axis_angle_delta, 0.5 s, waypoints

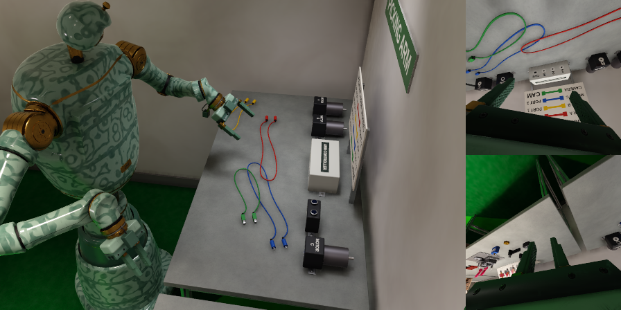R 420 -333 964, 55 -9 -83, 14 99 -2, 29. L 444 359 1000, 76 12 -64, 10 95 30, 110. Base. Camera 947 -917 1932, -31 72 -62, 92 39 -1

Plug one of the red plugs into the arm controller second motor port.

right position: 0.0 0.0 0.0
left position: -2.2 -2.7 -2.7; rotation: -0.66 0.45 0.59 27.6
